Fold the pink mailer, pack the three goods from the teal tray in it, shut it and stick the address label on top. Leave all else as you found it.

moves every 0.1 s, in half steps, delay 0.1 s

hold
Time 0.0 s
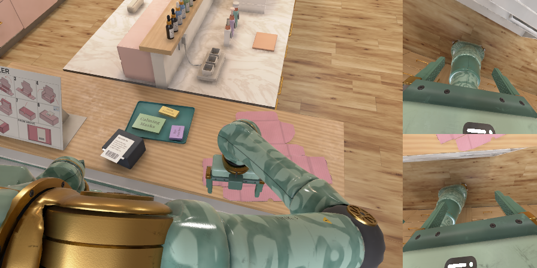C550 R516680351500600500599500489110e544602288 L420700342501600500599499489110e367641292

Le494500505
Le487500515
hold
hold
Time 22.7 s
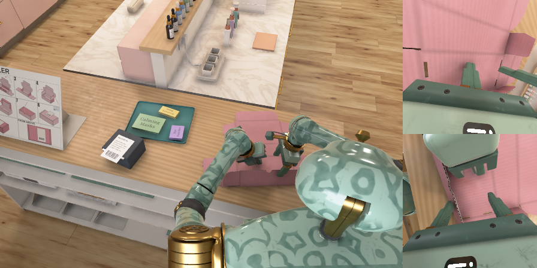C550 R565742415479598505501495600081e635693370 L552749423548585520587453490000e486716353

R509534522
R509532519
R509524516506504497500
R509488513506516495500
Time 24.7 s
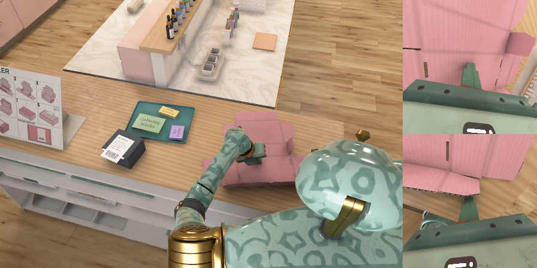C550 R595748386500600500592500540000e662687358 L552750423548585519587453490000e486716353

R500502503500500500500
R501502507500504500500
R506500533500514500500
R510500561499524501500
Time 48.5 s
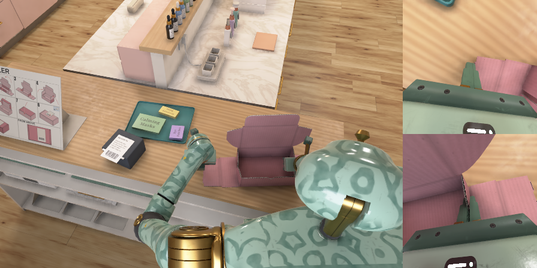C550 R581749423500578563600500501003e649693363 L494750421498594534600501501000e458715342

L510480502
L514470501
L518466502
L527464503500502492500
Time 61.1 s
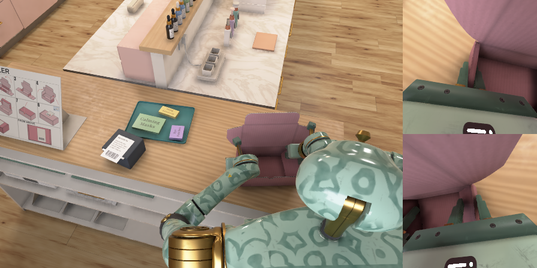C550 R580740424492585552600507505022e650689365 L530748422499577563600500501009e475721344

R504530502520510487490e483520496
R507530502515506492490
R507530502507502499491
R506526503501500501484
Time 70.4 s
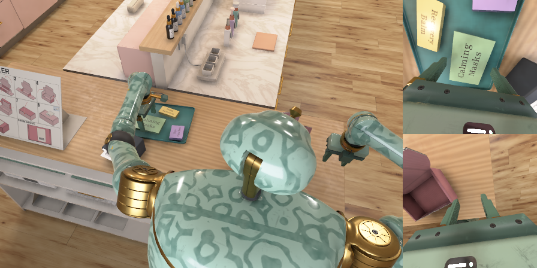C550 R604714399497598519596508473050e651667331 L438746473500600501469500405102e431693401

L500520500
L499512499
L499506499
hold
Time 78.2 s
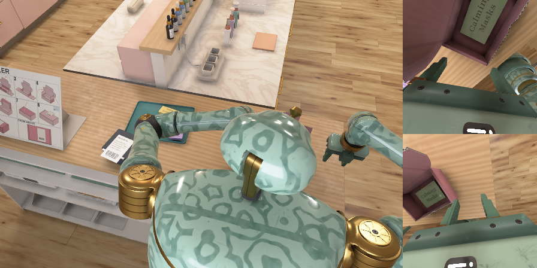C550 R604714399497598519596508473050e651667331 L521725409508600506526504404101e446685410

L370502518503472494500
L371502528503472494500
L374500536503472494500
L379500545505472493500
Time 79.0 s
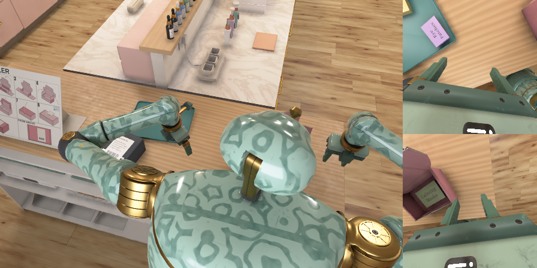C550 R604714399497598519596508473050e651667331 L474726431514598516562504422101e404677387

L459510621506472495500
L470508627507474493500
L474510629506474492500
L474510629507474493500
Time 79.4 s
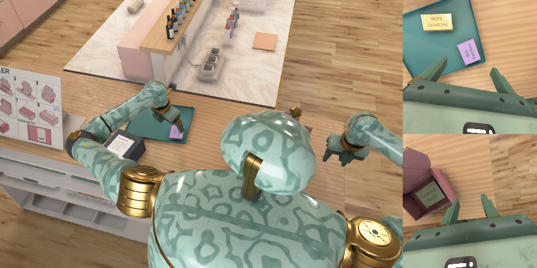C550 R604714399497598519596508473050e651667331 L464729462516596523579502438101e410681392

L477510624507474493500
L479510614506476495500
L483506588507480496500
L490502560506486497500
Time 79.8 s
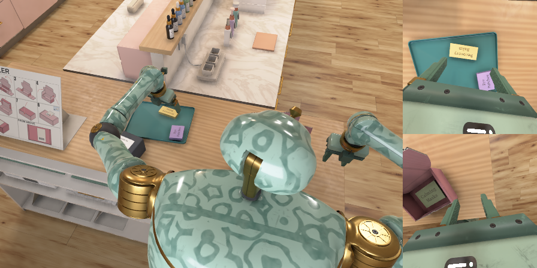C550 R604714399497598519596508473050e651667331 L460732484516595528588500452101e421683400

L497500530
hold
hold
L503500500
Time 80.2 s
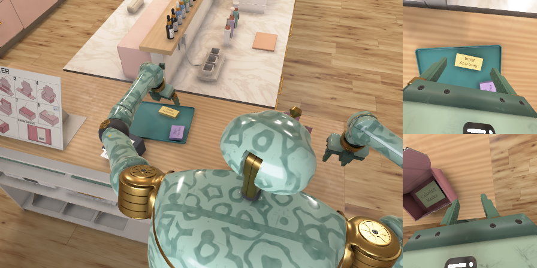C550 R604714399497598519596508473050e651667331 L459732490515594530590500456101e427682404

hold
hold
L503518497500498500500
L504540499
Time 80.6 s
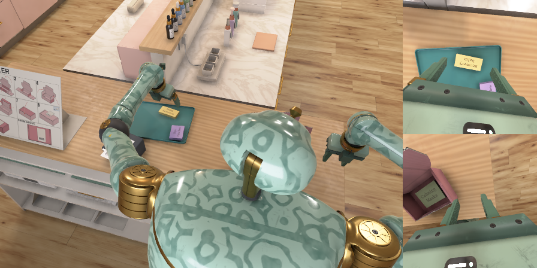C550 R604714399497598519596508473050e650667331 L459732490515594531590500456101e428683404

L503550500
L503548500
L501540499
L500530497
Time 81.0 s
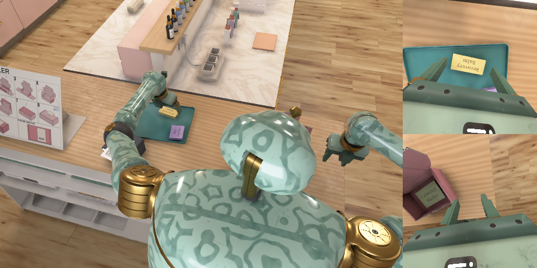C550 R604714399497598519596508473050e651667331 L460744490515594530590500456101e431687404

L499524499
L500520500
L500512500
L500504500
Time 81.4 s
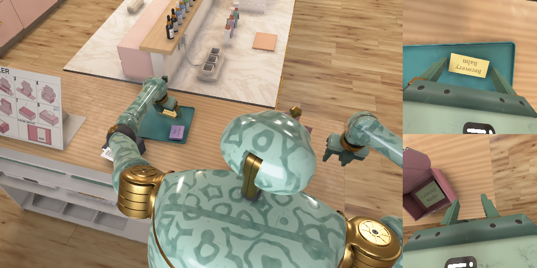C550 R604714399497598519596508473050e651667331 L460749490515594530590500456101e432689404

hold
hold
L499500499500498500477
hold
hold
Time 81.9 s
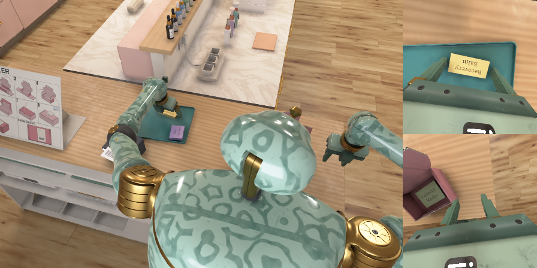C550 R604714399497598519596508473050e650667331 L460749490515594531590500457084e432689404

hold
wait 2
L501474499
L502446496
L503430486500502500500
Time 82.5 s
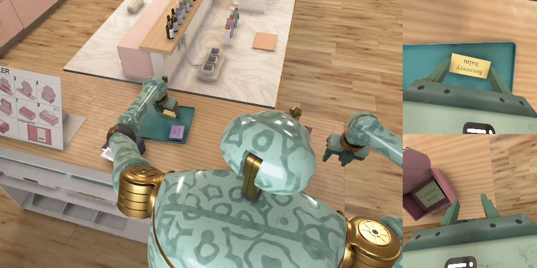C550 R604714399497598519596508473050e651667331 L460745490515594531590500457084e430687404

L508430471500506500500
L516446437500516500500
L526468404499524499500
L530480384499530499500
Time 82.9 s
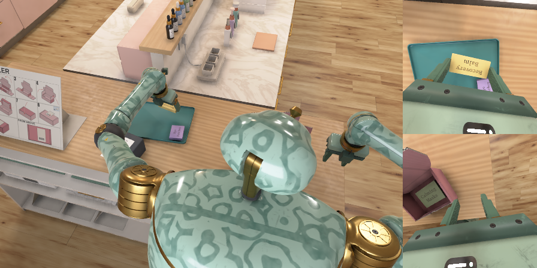C550 R604714399497598519596508473050e650667331 L462733483516594531588501452084e422685400

L533486376497532500500
L534490371496532498500
L536490373496530498500
L544490376497532500500
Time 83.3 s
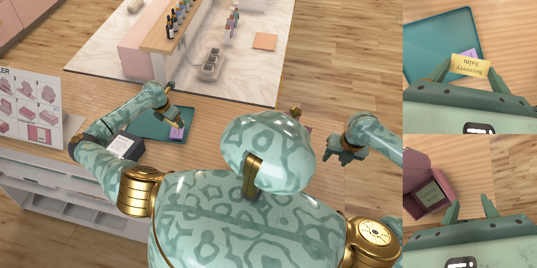C550 R604714399497598519596508473050e651667331 L469729453523594526573501432084e404680386

L558492382497534500500
L577494397497534500500
L593496412497534500500
L608498432499534499500
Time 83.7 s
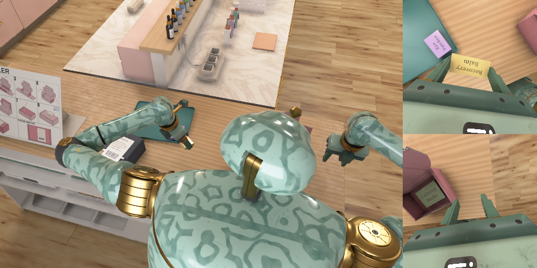C550 R604714399497598519596508473050e651667331 L480728431528594520557501418084e402680384

L620498448499534499500
L624498461499532499500
L623498469500530500500
L626498475500530500500
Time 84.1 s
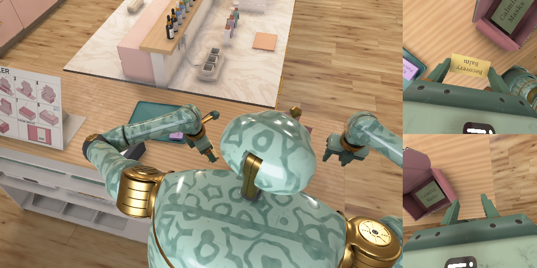C550 R604714399497598519596508473050e650667331 L509727418532594511531500405084e425691399

L626498480500528500500
L620498486501526499500e616520530
L611498491500526497500
L587500494500520497500
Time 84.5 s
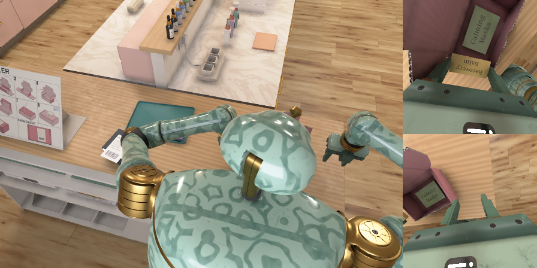C550 R604714399497598519596508473050e650667331 L536727414533594503510500400084e451695406

L558498496501514499500
L530498497
hold
hold
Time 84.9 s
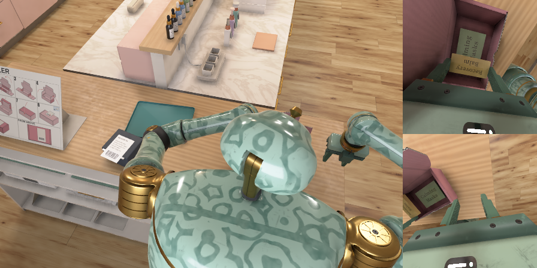C550 R604714399497598519596508473050e650667331 L548727413534594501501501400084e459695407

hold
hold
hold
L499520501
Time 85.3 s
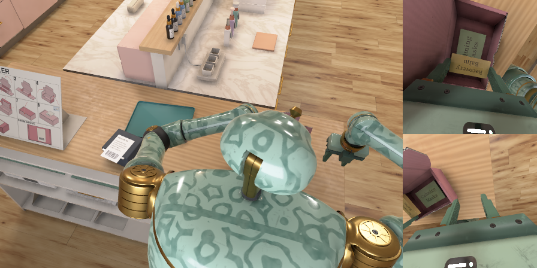C550 R604714399497598519596508473050e650667331 L547727413534594501501501400084e459695407

L499542501
L499554499499500499500
L499556499
L499548501
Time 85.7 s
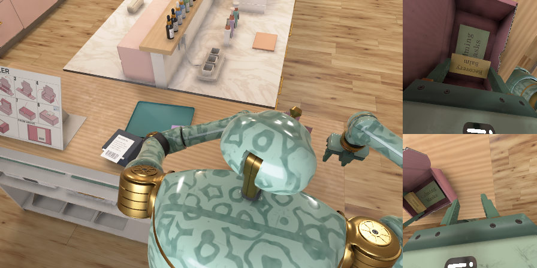C550 R604714399497598519596508473050e651667331 L547737413534594500501500400084e458699404

L500536500
L499528499
L499522499e501518486
L499514499
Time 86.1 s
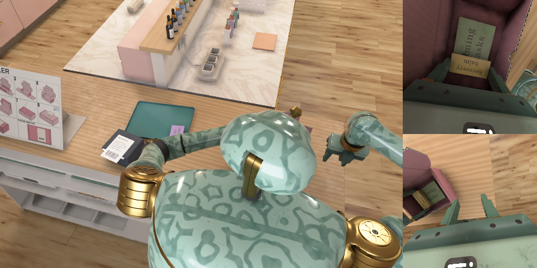C550 R604714399497598519596508473050e651667331 L547745414534594500501500400084e457704401

hold
hold
L499500499500500500510
L500500500500500500509
hold
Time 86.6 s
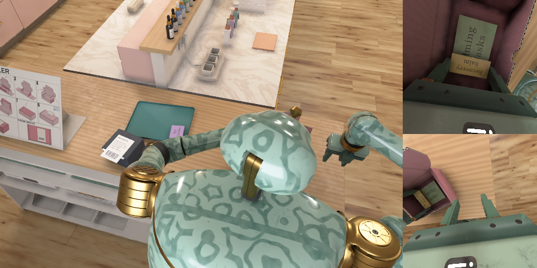C550 R604714399497598519596508473050e650667331 L547746414534594500501500400095e458706400

hold
hold
L500496497
L500484497
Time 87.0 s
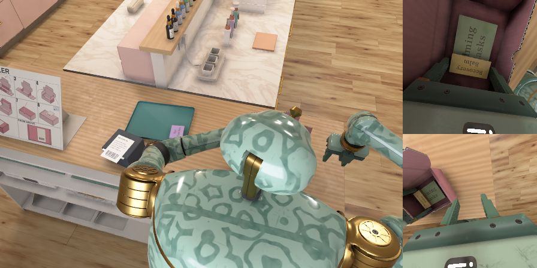C550 R604714399497598519596508473050e650667331 L547746413535594500501500400093e458705400

L500462500
L500436500
L499418499
L490424498499498501496
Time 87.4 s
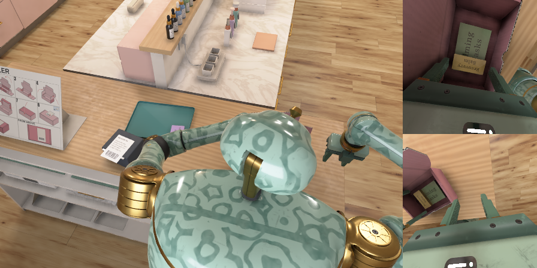C550 R604714399497598519596508473050e650667331 L547733413535594501501500400093e458699405

L477444499497492503500
L452464501496480504488
L416484500495468507500
L391496502492460510487e408482491
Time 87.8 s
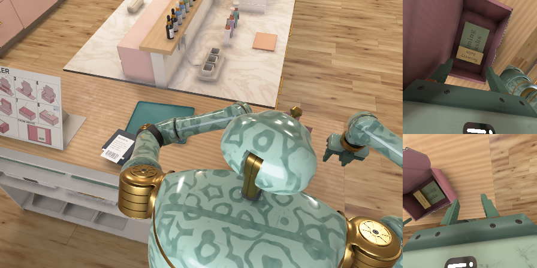C550 R605714399497598519596508473050e650667331 L539725414532595502512498401077e453693408

L379500507490456509500
L378502514490452509500
L376500521491450511500
L377502531490448512500
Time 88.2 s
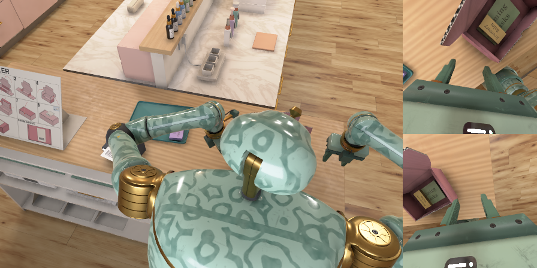C550 R604714399497598519596508473050e651667331 L510725417523597507550494414064e426685402

L379502542490448512500
L387506557491448511500
L402510570491448511500e464484478
L415516585491448511500
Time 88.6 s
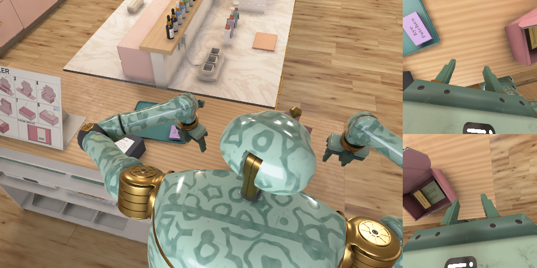C550 R604714399497598519596508473050e651667331 L485726429513599506580494440064e413679396

L429518597491450511500
L440518601491452511500
L448520601492452510500
L458518584495460510500
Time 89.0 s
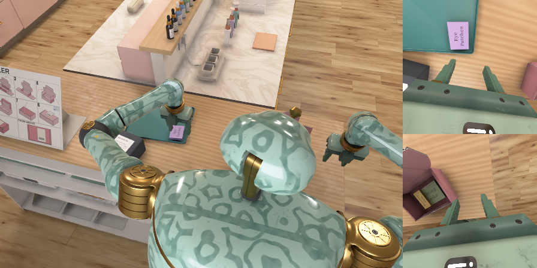C550 R604714399497598519596508473050e651667331 L472731451504600501597497475064e418678400

L469512561498472507500
L481506536500484506500
L492502515
hold
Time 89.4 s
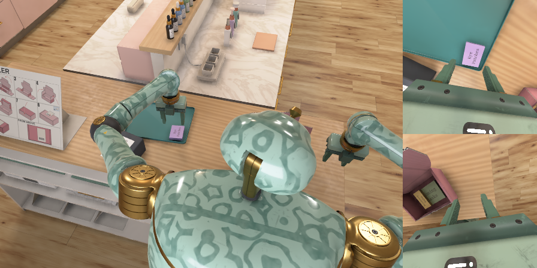C550 R604714399497598519596508473050e651667331 L467733460500600499599500489064e422678403

hold
hold
L506520500
L510540499
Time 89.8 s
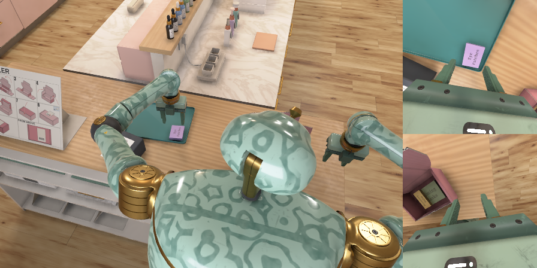C550 R604714399497598519596508473050e651667331 L467733461500600500599500488064e423679403

L511548498501500499500
L511548498501502499500
L507540499
L501532499
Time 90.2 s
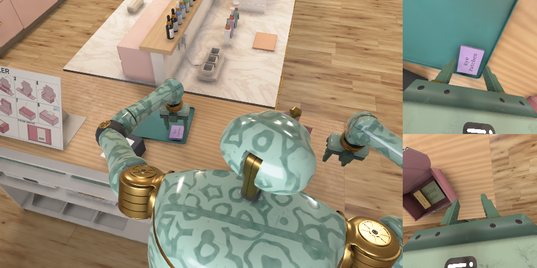C550 R604714399497598519596508473050e651667331 L470744460500600500599500488064e425683403

L500524500
L499522499
L500512500
L499508499
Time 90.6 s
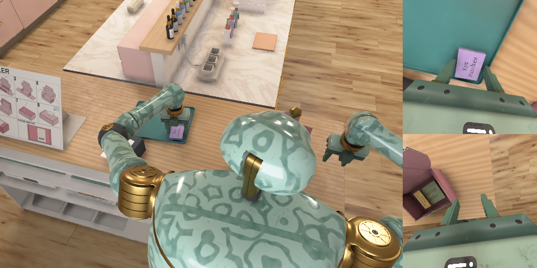C550 R604713399497598519596508473050e651667331 L470749460501600500599500488064e426686402

L499508499500500500484
hold
L497508500
hold
hold
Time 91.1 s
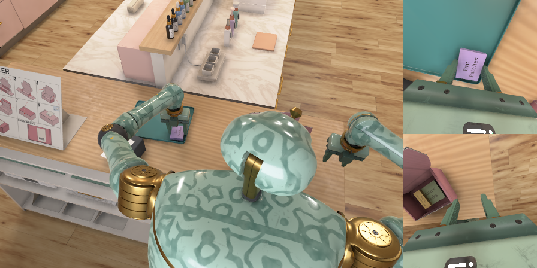C550 R604714399497598519596508473050e651667331 L470749460502600500599498487054e426686402

hold
L497482500
L497454497
L506432486
L517426468
